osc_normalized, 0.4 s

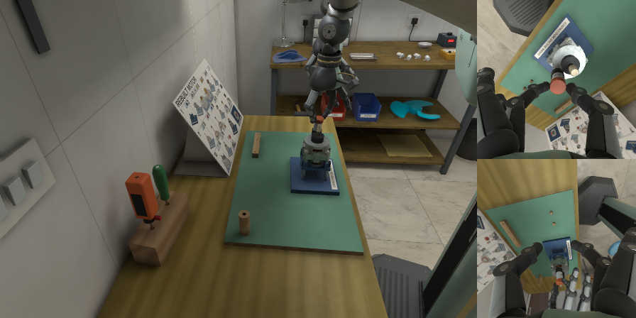R 463 -140 1079, -4 17 -98, -99 -17 1, 45, tips 0 -32 145, 23 102 129, 0 31 147, -23 103 129. L 430 58 1053, 2 3 -100, 54 84 4, 25, tips 0 25 145, 23 -96 135, 0 -18 146, -23 -94 137. Base. Camera 310 859 1459, 36 -73 -58, -91 -41 -4

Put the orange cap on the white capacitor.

[0.000, 0.000, 0.000, 0.000, 0.000, 0.000, 0.28, 0.000, 0.000, 0.000, 0.000, 0.000, 0.000, 0.000, 0.000, 0.000, 0.000, 0.000, 0.000, -0.001, 0.001, -0.014, 0.000, 0.000, 0.000, 0.85, 0.000, 0.000, 0.000, 0.000, 0.000, 0.000, 0.000, 0.000, 0.000, 0.000, 0.000, 0.000, 0.000, 0.000, 0.000]
